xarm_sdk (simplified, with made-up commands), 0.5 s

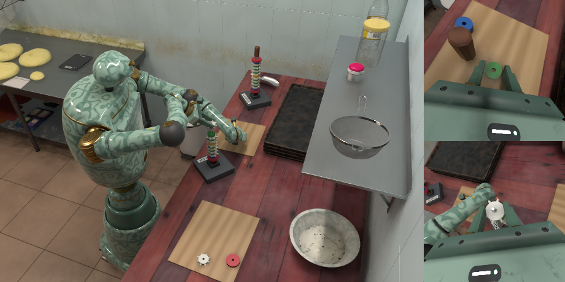R 464 64 1108, 71 19 -68, 21 -98 -6, 37. L 583 287 828, 6 71 -70, 100 -10 0, 41. Base. Camera 614 -1205 2120, -9 75 -66, 100 8 -4
right.set_servo_cartesian([464.5, 64.3, 1107.6, -174.9, -46.8, 8.3])
right.set_gripper_position(289)
left.set_servo_cartesian([582.7, 287.3, 828.1, -179.6, -45.5, 84.3])
left.set_gripper_position(315)
base.move(0.0, 0.0, 0.0)

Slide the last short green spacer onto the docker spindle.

right.set_servo_cartesian([465.3, 68.1, 1064.7, -179.8, -44.9, 11.7])
right.set_gripper_position(266)
left.set_servo_cartesian([582.3, 286.7, 827.5, -179.8, -45.6, 84.4])
left.set_gripper_position(237)
base.move(0.1, -0.2, 0.0)
